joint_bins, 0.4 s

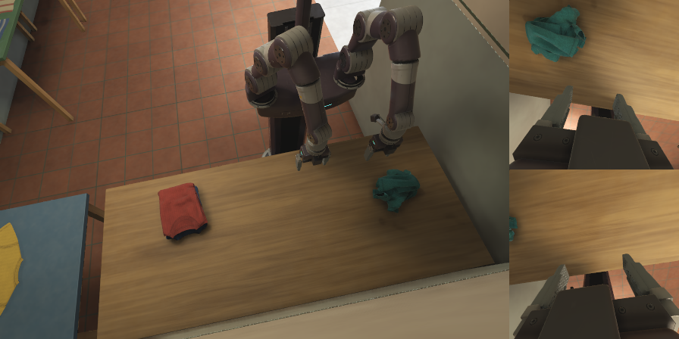R joints -21 27 5 120 0 29 21, 382 -61 1100, -1 0 -100, 1 -100 0, 94. L joints 1 9 34 102 0 34 -1, 405 197 1106, 1 0 -100, 1 -100 0, 70. Torso joints 862. Base. Camera 832 -307 2073, -44 2 -90, 20 98 -7

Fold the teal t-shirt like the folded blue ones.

128 128 128 128 128 128 128 254 128 129 128 127 129 128 127 191 128 142 186 125
